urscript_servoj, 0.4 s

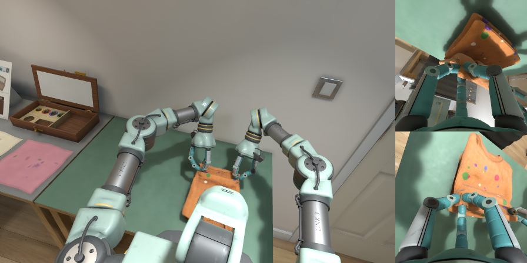R joints 99 9 -104 49 -99 131 88, 530 -64 137, -48 11 -87, 10 99 7, 6, tips 0 -11 145, 10 4 145, -8 7 145. L joints 98 14 -100 56 -103 131 -24, 520 85 136, -48 -10 -87, 83 -37 -41, 5, tips 0 13 144, 6 -5 142, -9 -4 143. Torso joints 262. Base. Camera -85 8 819, 76 14 -63, 25 -96 10
servoj([1.7292, 0.1490, -1.8191, 0.8589, -1.7358, 2.2888, 1.5383]) # right
rq_move(245) # right
set_thumb([0.000, -0.011, 0.145]) # right
set_index([0.010, 0.004, 0.145]) # right
set_middle([-0.008, 0.007, 0.145]) # right
servoj([1.7096, 0.2358, -1.7437, 0.9830, -1.8015, 2.2933, -0.4204]) # left
rq_move(246) # left
set_thumb([0.000, 0.013, 0.144]) # left
set_index([0.006, -0.005, 0.142]) # left
set_middle([-0.009, -0.004, 0.143]) # left
set_torso([0.262])
set_base([0.000, 0.000, 0.0000])

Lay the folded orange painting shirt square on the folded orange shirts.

servoj([1.7088, 0.1081, -1.8487, 0.7662, -1.7424, 2.3026, 1.4707]) # right
rq_move(255) # right
set_thumb([0.000, -0.004, 0.142]) # right
set_index([0.000, -0.001, 0.140]) # right
set_middle([0.001, -0.001, 0.139]) # right
servoj([1.6926, 0.2074, -1.7697, 0.9028, -1.8030, 2.3003, -0.4837]) # left
rq_move(253) # left
set_thumb([0.000, -0.003, 0.135]) # left
set_index([-0.010, 0.006, 0.130]) # left
set_middle([0.010, 0.006, 0.130]) # left
set_base([0.000, 0.000, 0.0001])
